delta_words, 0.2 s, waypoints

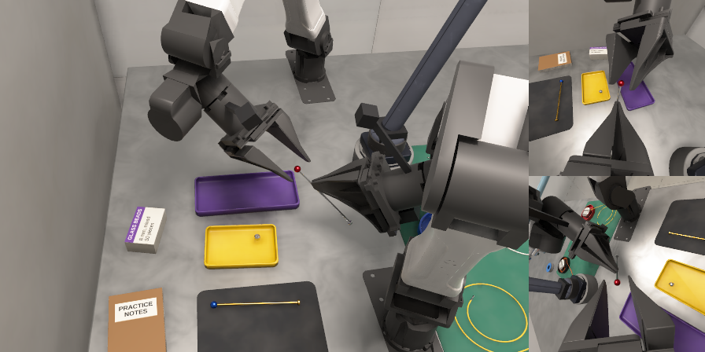R 45 512 509, 69 67 -29, -66 39 -64, 36. L 81 532 494, -82 55 17, 30 14 94, 2. Camera 635, 0 72 69, 100 0 0

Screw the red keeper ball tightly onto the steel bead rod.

R right 2 up 4 tipnear 12 ccw 12 tipleft 5 L away 1 tipaway 0 close 2
